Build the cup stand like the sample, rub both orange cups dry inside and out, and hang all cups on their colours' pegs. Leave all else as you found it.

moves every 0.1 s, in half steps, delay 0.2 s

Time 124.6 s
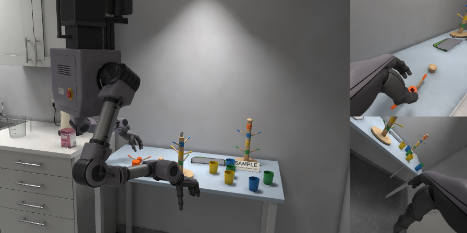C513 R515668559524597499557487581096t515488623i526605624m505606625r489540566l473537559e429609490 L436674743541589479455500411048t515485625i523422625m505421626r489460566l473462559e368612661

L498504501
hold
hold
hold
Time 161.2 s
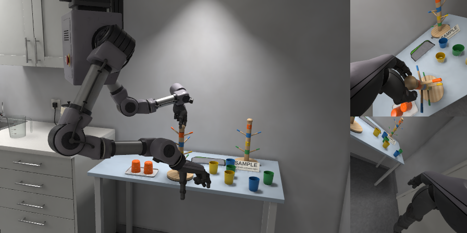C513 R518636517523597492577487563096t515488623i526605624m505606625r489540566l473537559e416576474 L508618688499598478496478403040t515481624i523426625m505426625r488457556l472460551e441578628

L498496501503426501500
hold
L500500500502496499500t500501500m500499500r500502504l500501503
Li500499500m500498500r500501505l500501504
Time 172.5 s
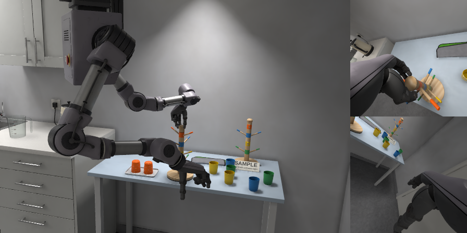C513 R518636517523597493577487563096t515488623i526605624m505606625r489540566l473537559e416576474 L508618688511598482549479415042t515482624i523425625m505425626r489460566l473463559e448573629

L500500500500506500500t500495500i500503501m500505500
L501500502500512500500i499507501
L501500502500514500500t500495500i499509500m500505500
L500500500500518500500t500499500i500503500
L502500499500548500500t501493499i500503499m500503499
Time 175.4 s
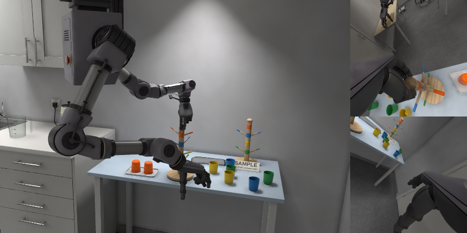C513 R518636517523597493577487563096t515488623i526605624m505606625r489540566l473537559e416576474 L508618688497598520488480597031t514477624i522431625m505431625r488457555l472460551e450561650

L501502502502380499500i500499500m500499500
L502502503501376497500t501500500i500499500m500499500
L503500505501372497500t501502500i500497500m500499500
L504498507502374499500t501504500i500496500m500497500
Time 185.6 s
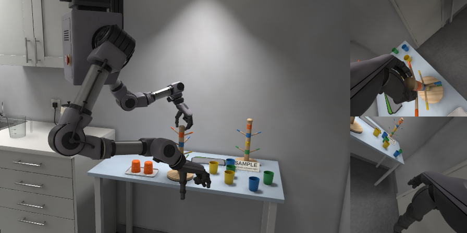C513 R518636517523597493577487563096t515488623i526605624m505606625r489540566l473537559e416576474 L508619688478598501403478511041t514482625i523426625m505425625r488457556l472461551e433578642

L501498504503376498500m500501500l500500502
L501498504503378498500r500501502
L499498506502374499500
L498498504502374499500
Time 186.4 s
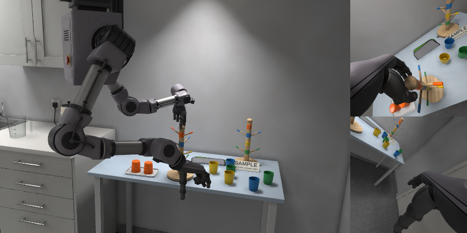C513 R518636517523597492577487563096t515488623i526605624m505606625r489540566l473537559e416576474 L508619688502598478507478403042t514483624i523425625m505425625r488459559l473461554e444576628

L499496503503470501500i500499500r500501502l500500501
Lr500501504l500501503
Lr500500504l500501503
Lt501500500l500500503
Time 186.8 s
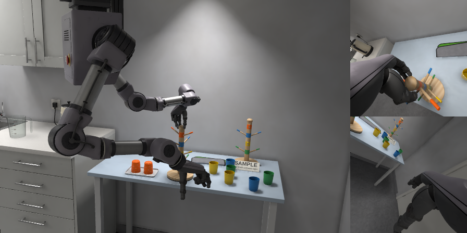C513 R518636517523597493577487563096t515488623i526605624m505606625r489540566l473537559e416576474 L508619688510598482549480415042t514482625i523425625m505425625r489460561l473462555e448573629

Lr500500502l500500502
L500500500500504500500t500496500i500503500m500503500
L500500500500510500500t500495500i499507500m500507500
L500502500500514500500t500495500i499510500m500505500r500500501
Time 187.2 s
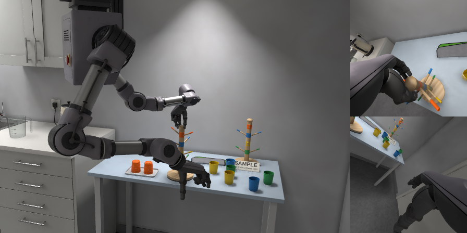C513 R518636517523597493577487563096t515488623i526605624m505606625r489540566l473537559e416576474 L508619688510598483549480415042t515482625i523425625m505425625r489460565l473462559e448573629

L501500502500514500500t500495500i500505500m500505500
L503500501500536500500t500497500i500501500m500501500
L503502498500574500500t501489498i500503499m500504499r500500498l500500499
L503502498499602498500t501483496i499507498m500507498r500500497l500500497
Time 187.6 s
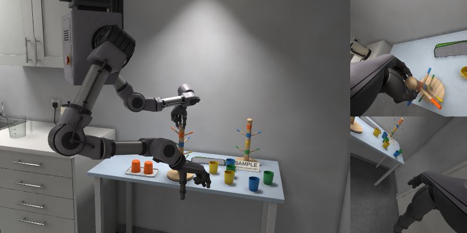C513 R518636517523597493577487563096t515488623i526605624m505606625r489540566l473537559e416576474 L508619689508598482539480410034t515479625i523429626m505430625r489460566l473462559e446575628

L503502498499614498500t501481495i499510498m500509497
L505502497500614500500t501481495i499512498m500511497r500500497
L504502495500616500500r500500497l500500498
L501502494500614500500i499511497l500500498
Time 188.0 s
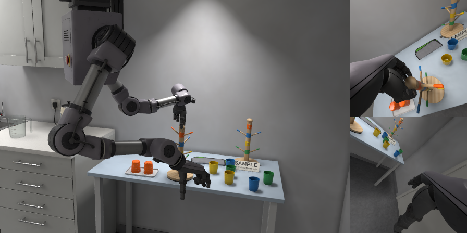C513 R518636517523597493577487563096t515488623i526605624m505606625r489540566l473537559e416576474 L508619688494598480470479407031t515476624i523429625m505430625r489460563l473462557e437580629

L501502494500612500500r500500497l500500498
L501502494500590500500t503481495l500499498
L499500496497546499500
Lr500499497l500499498
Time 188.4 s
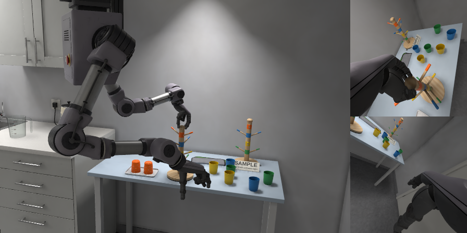C513 R518636517523597493577487563096t515488623i526605624m505606625r489540566l473537559e416576474 L509619688481598492412480457031t514476624i523430625m505430626r489460560l473462554e432580636

hold
hold
Rt500503501i500497501m500497500 Lt501490498i500505499m500505498r500500501
Rt500507501i499493501m500493500 Lt499500500i500501500m500501500r500501502l500500501
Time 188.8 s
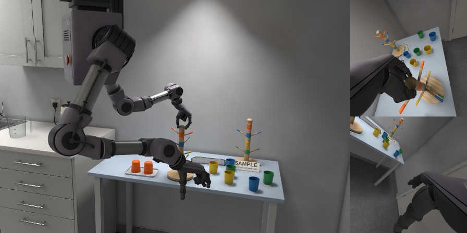C513 R518636517523597493577487563096t515488623i526605624m505606625r489540566l473537559e416576474 L508619688481598493407480468031t515476624i523430625m505430626r488459557l473461552e432580637

Rt500510501i499490501m500490500 Lt500501500i500499500m500499500
Rt500511501i499490500m500489500
Rt500510500i499490500m500489500 L499502498t501501500i500499500m500499500
Rt500511500i499490500m500489500 Li500499500
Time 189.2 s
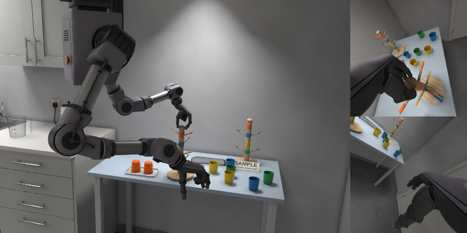C513 R518636517523597493577487563083t515498624i525595626m505597625r489540566l473537559e416576474 L509619688481598493407480468035t514478625i523428626m505428626r489460559l473461553e432580637

Rt500511500i499489500m500489500 Lt501505500i500495500m500496500
Rt500511500i499490500m500489500 Lt500507500i501493500m500492499r500500503l500501503
Rt500511500i499490500m500488500 Lt500506500i501495500m500492499r500500505l500501504
Rt500510500i499490500m500489500 Lm500496500r500500506l500501505
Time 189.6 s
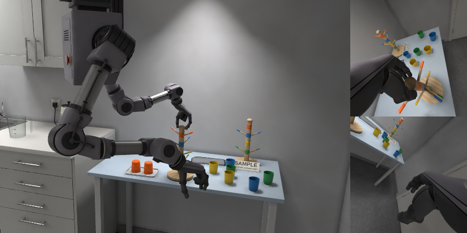C513 R518636517523597493577487563057t515510625i524582626m505583625r489540566l473537559e416576474 L508619688481598492408479468043t515482625i523424626m505424626r489460559l473462554e432580637

Rt500508500i500495500m500495500 Lt500501500m500501500
Rt500502500i500496500m500497500 Lm500502500r500500503l500500502
Rt500499500 Ll500500501
Rt500505499i500495499m500495499r500500499l500500499 Ll500500501
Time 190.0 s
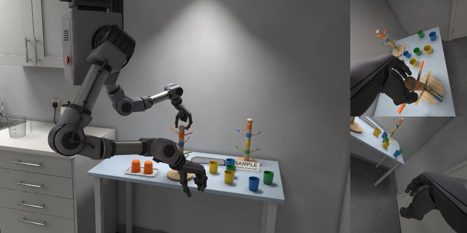C513 R518636517523597493577487563038t515520625i523573626m505573625r489540566l473537559e416576474 L508619688481598492408479468048t515485625i523422626m505422625r489460565l473462559e432580637

R506496513505504504500t500501500i500499500m500499500r500500501l500501500 L501488502
R520488537513510508500t500502500r500500501 L502464503500498500500
R533476565523514514500i500502500r500500501l500500501 L507440510500494500500
R540470584529516519500 L513424520499488503500
R544464593534516523500 L519420529498482504500
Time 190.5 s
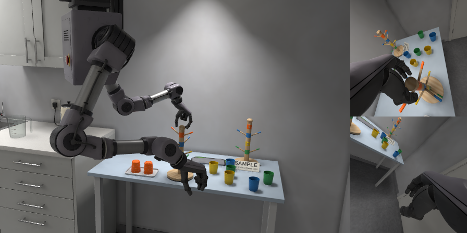C513 R520634522519598498580486558035t515521624i523572626m505572625r489540567l473538559e419580480 L509614688481598492408479467048t515485625i523422626m505422625r489460566l473462559e433579639

R548460603537516524500 L523414540498474504500
R546458604537512524500 L525412546497468502500
R545456606536508526500 L527412549495464503500
R540456598532504524500 L528418546495468503500
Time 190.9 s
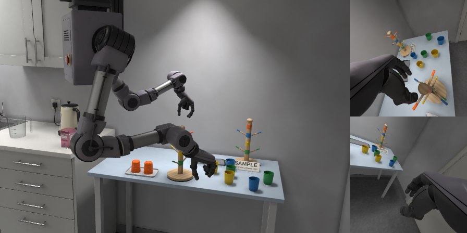C513 R529627543504598520588487545036t515521624i523572625m505572625r489540567l473538560e432588496 L513597694481597488414477454048t515485625i523422626m505422625r489460566l473462559e443571645

R534458585529502519500 L523430540497472502500
R524470563523502516500 L514446529498478501500
R518478543517500511500 L510462520498484501500
R511488524509500506500 L507478510498490501500
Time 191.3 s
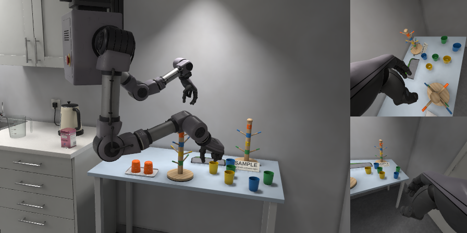C513 R536618563489590542591492540036t515521624i523572625m505572625r489540567l473537560e444591508 L518581703482597481427474436048t515485625i523422626m505422625r489460566l473462559e452559651

R504494509504500502500 L502492503
hold
hold
B499500501
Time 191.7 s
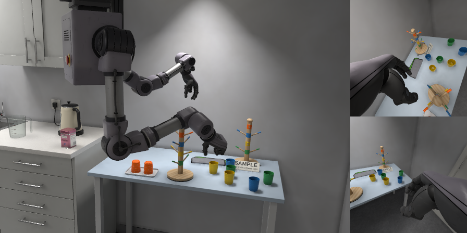C513 R538615568486587547592494540036t515521624i523572625m505572625r489540567l473537560e447591510 L519577705483596479432473432048t515485625i523422626m505422625r489460566l473462559e453557652

B493501511
B483501529
B472502546
L496502501 B467502554
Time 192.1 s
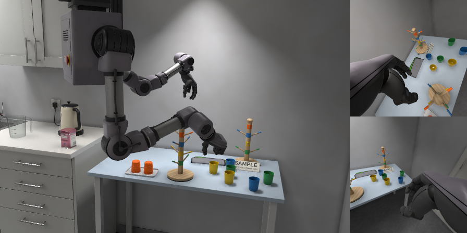C513 R535615571484587546590493543036t515521624i523572625m505572625r489540567l473537560e446591510 L511577708484596478434473430048t515485625i523422626m505422625r489460566l473462559e447557652

B468502553
B476501540
B487501522
hold
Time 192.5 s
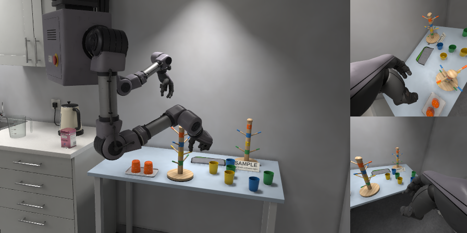C513 R519615583478587544583494555036t515521624i523572625m505572625r489540567l473537560e440591510 L476577715487596476444473421048t515485625i523422626m505422625r489460566l473462559e422557651

hold
hold
hold
hold
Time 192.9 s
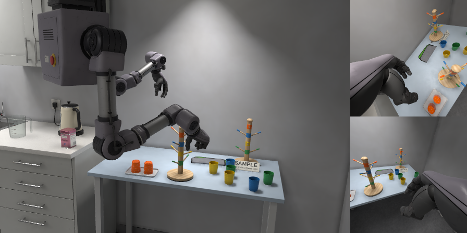C513 R519615584477587543583494556036t515521624i523572625m505572625r489540567l473537560e440591510 L475577715488596476445473421048t515485625i523422626m505422625r489460566l473462559e420557651

hold
R500504500 L500504500
R500512500e500512500 L500514500e500514500
R500524500e500526500 L500526500e500526500
R500536500e500538500 L499536498e500538500
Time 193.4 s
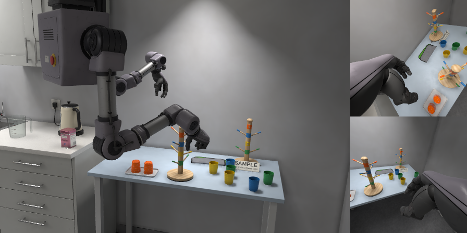C513 R519616584477587543583494556036t515521624i523572625m505572625r489540567l473537560e440592510 L475578715488596476445473421048t515485625i523422626m505422625r489460566l473462559e420558651

R500542500e500540500 L500542500e500542500
R500554500e499544498 L500552500e499546498
R499552498e499544498 L500552500e499546498
R500550500e499544498 L500550500e499546498
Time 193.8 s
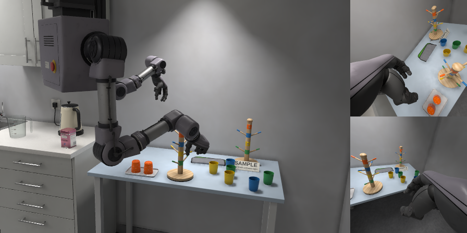C513 R519624584477587543583494556036t515521624i523572625m505572625r489540567l473537560e440600510 L474586715487596476445473421048t515485625i523422626m505422625r489460566l473462559e420566651

R500540500e500542500 L500540500e500542500
R500542500e500544500 L500540500e500542500
R500540500e500542500 L500540500e500542500
R500540500e500542500 L500542500e500542500
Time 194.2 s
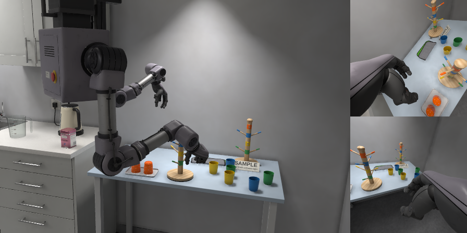C513 R519634584477587543583494556036t515521624i523572625m505572625r489540567l473537560e440609510 L474596715487596476445473421048t515485625i523422626m505422625r489460566l473462559e420576651

R500542500e500542500 L500542500e500542500
R500546500e500544500 L500544500e500544500
R500542500e500544500 L500542500e500542500
R500540500e500542500 L500540500e500542500
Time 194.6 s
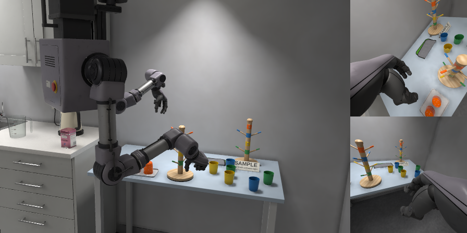C513 R519643584477587543583494556036t515521624i523572625m505572625r489540567l473537560e440618510 L474605715488596476445473421048t515485625i523422626m505422625r489460566l473462559e420585651

R500540500e500542500 L500542500e500542500
R500542500e500542500 L500542500e500542500
R500542500e500544500 L500542500e500542500
R500540500e501542502 L500540500e500542500
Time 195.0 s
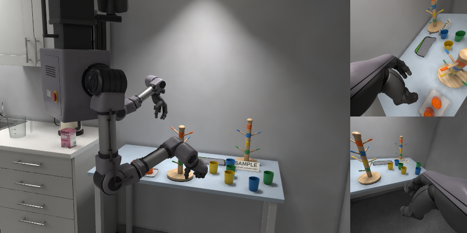C513 R519652584477587543583494556036t515521624i523572625m505572625r489540567l473537560e440627510 L474614715488596476445473421048t515485625i523422626m505422625r489460566l473462559e420594651

R500542500e500544500 L500544500e500544500
R500544500e500544500 L500546500e500544500
R500544500e500544500 L500544500e500544500
R500536500e501542502 L500534500e501540502
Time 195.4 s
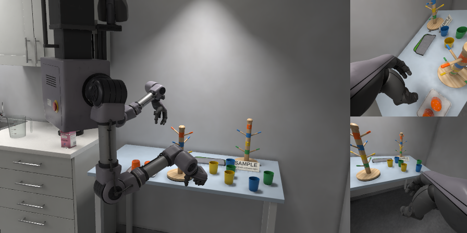C513 R519661584477587543583494556036t515521624i523572625m505572625r489540567l473537560e440636510 L474623715488596476445473421048t515485625i523422626m505422625r489460566l473462559e420603651

R500526500e501540502 L500524500e502534503
R500516500e501524502 L500514500e501522502
hold
hold
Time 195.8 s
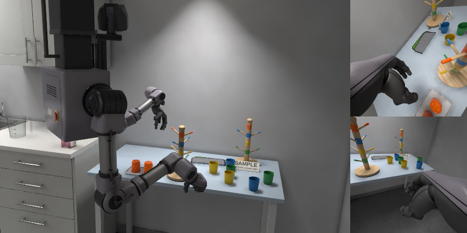C513 R519668584477587543583494556036t515521624i523572625m505572625r489540567l473537560e440644510 L474629715488596476445473421048t515485625i523422626m505422625r489460566l473462559e420610651

hold
hold
R500500500
R505494511501500502500 L506496498500498500500
R516480535506498506500 L520482494500492500500
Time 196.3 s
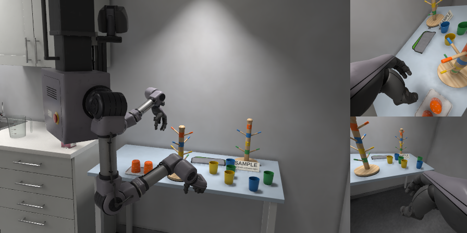C513 R519668584477587543583494556036t515521624i523572625m505572625r489540567l473537560e440644510 L474629715488596476445473421048t515485625i523422626m505422625r489460566l473462559e420609651

R526466562511496510500 L538464489498488501500
R536452584513494513500 L554452484498484501500
R536448596514494515500 L561450480498482501500
R534446604515492516500 L565452475500480500500
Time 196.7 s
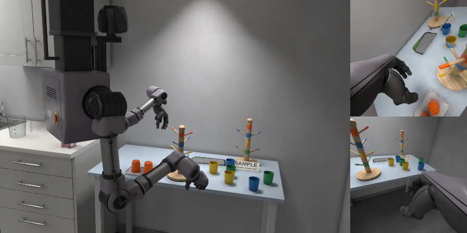C513 R522663593472584547582495557036t515521624i523572625m505572625r489540567l473537560e448643520 L480625713489596474450472418048t515485625i523422626m505422625r489460566l473462559e427604650

R533444612518490517500 L567452468501480502500
R533444612518488517500 L569458462503480501500
R525446612518486517500 L565464453506480501500
R521448613518486517500 L559472445507480503500
